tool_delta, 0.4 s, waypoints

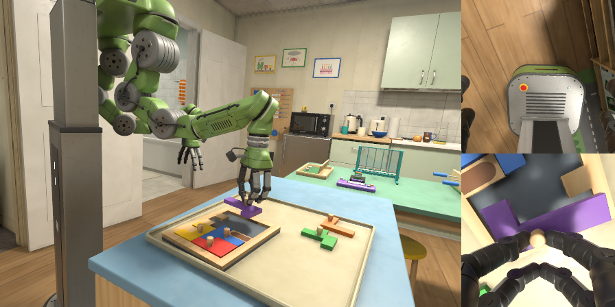R 80 242 686, 0 100 -1, -46 0 89, 9, tips 18 -13 146, 18 13 146, -18 6 146, -18 -5 147. L -183 283 1238, 0 100 0, 66 0 -76, 126, tips 18 74 147, 18 -74 147, -18 -74 147, -18 74 147. Base. Camera 331, 1 17 99, 100 -7 0

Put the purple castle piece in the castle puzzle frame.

R497510523499499489491t500511496i500484493m500483491r500517491 L500500500500500500500 B500500500
